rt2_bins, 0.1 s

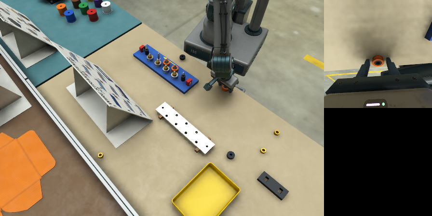R 327 176 18, -33 10 -94, -27 -96 0, 48. Base. Camera 1035 323 883, -45 -32 -83, -53 85 -4

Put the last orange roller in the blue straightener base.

0 128 128 128 128 128 128 227 128 128 128
